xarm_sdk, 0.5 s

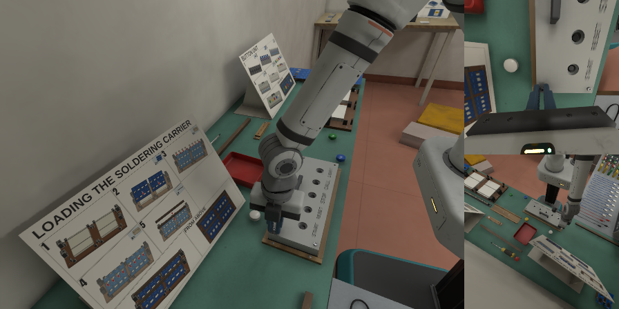R 509 235 850, 1 0 -100, -100 2 -1, 8. Base. Camera 451 613 1370, 30 -73 -61, -94 -33 -6
arm.set_servo_cartesian([509.1, 235.5, 850.3, -179.6, -0.2, -91.0])
arm.set_gripper_position(60)
base.move(0.0, 0.0, 0.0)

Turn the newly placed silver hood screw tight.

arm.set_servo_cartesian([508.9, 236.7, 850.0, -179.7, 0.1, -138.8])
arm.set_gripper_position(178)
